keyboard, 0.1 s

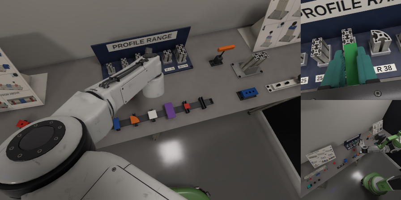R -36 538 393, -20 57 80, 97 0 24, 24. Base. Camera 653, 0 93 36, 100 0 0

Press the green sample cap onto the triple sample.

> a2 w1 x11
